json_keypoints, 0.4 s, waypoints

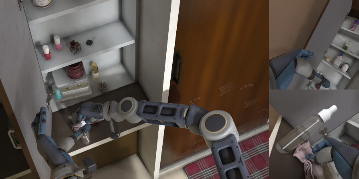R 849 175 25, 25 40 -88, 41 78 47, 2, tips 17 28 105, 19 45 106, 2 41 105, -11 38 102. L 511 232 583, 84 -52 -13, -54 -83 -14, 81, tips 13 10 103, 18 -89 104, 3 -89 105, -11 -90 102. Camera -8 227 1404, 55 -16 -82, -27 -96 1
{"right": {"points": [819.1, 127.4, 130.6, 844.8, 166.8, 19.6, 853.8, 183.7, 29.8], "thumb": [17.1, 28.3, 105.0], "index": [18.5, 44.6, 106.3], "middle": [2.1, 40.5, 105.2], "ring": [-10.5, 37.8, 102.5]}, "left": {"points": [409.6, 294.6, 599.0, 483.5, 189.9, 576.4, 537.7, 273.5, 590.2], "thumb": [12.6, 10.3, 103.3], "index": [17.8, -89.0, 104.3], "middle": [3.4, -89.5, 105.3], "ring": [-10.6, -90.1, 102.1]}}

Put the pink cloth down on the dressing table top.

{"right": {"points": [834.0, 120.2, 127.4, 859.8, 160.1, 16.8, 868.0, 175.7, 26.1], "thumb": [17.4, 63.1, 86.3], "index": [14.5, 20.2, 93.2], "middle": [4.6, 30.7, 99.6], "ring": [-10.5, 37.7, 102.4]}, "left": {"points": [409.6, 294.5, 598.8, 483.5, 189.8, 576.3, 537.7, 273.5, 590.2]}}
